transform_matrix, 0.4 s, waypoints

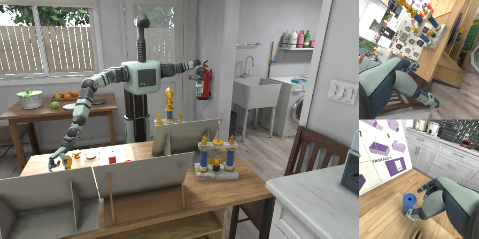R 509 -685 872, 54 -6 -84, -9 -100 1, 34, tips 13 7 105, 13 71 106, 5 36 63, -8 34 56. L 217 400 1048, 1 1 -100, -77 64 0, 81, tips 13 10 103, 18 -89 104, 3 -90 105, -11 -90 102. Base. Camera 1668 -735 1507, -78 52 -34, 55 83 1
right matrix: 0.837 -0.091 0.540 0.509 -0.070 -0.996 -0.060 -0.685 0.543 0.013 -0.839 0.872; gripper: 0.034; thumb: 0.013 0.007 0.105; index: 0.013 0.071 0.106; middle: 0.005 0.036 0.063; ring: -0.008 0.034 0.056
left matrix: -0.637 -0.771 0.005 0.217 -0.771 0.637 0.010 0.400 -0.011 0.002 -1.000 1.048; gripper: 0.081; thumb: 0.013 0.010 0.103; index: 0.018 -0.089 0.104; middle: 0.003 -0.090 0.105; ring: -0.011 -0.090 0.102
base: 0.000 0.000 0.000

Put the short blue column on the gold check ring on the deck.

right matrix: 0.837 -0.091 0.540 0.522 -0.070 -0.996 -0.060 -0.694 0.544 0.012 -0.839 0.846; gripper: 0.028; thumb: 0.013 0.012 0.105; index: 0.013 0.068 0.106
left matrix: -0.637 -0.771 0.005 0.218 -0.771 0.637 0.010 0.400 -0.011 0.003 -1.000 1.048
